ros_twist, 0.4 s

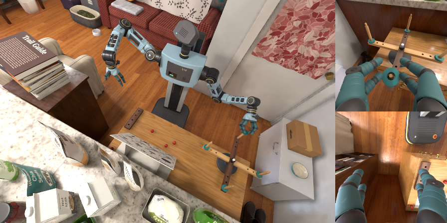R 322 -426 931, 0 0 -100, 0 100 0, 112, tips 19 -66 131, 19 66 131, -19 66 131, -19 -66 131. L 321 609 900, 81 17 -56, 20 -98 0, 34, tips 19 25 131, 19 -25 131, -19 -26 131, -19 26 131. Base. Camera 984 130 1831, -53 -9 -84, -35 93 12

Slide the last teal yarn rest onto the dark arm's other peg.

right_twist: {linear: {x: 0.000, y: 0.000, z: 0.000}, angular: {x: 0.00, y: 0.00, z: 0.00}}
right_gripper: {position: 0.112}
right_thumb: {thumb_x: 0.000, thumb_y: 0.000, thumb_z: 0.000}
right_index: {index_x: 0.000, index_y: 0.000, index_z: 0.000}
right_middle: {middle_x: 0.000, middle_y: 0.000, middle_z: 0.000}
right_ring: {ring_x: 0.000, ring_y: 0.000, ring_z: 0.000}
left_twist: {linear: {x: -0.001, y: 0.002, z: -0.034}, angular: {x: 0.00, y: 0.00, z: 0.00}}
left_gripper: {position: 0.034}
left_thumb: {thumb_x: 0.000, thumb_y: 0.000, thumb_z: 0.000}
left_index: {index_x: 0.000, index_y: 0.000, index_z: 0.000}
left_middle: {middle_x: 0.000, middle_y: 0.000, middle_z: 0.000}
left_ring: {ring_x: 0.000, ring_y: 0.000, ring_z: 0.000}
cmd_vel: {linear: {x: 0.000, y: 0.000}, angular: {z: 0.000}}
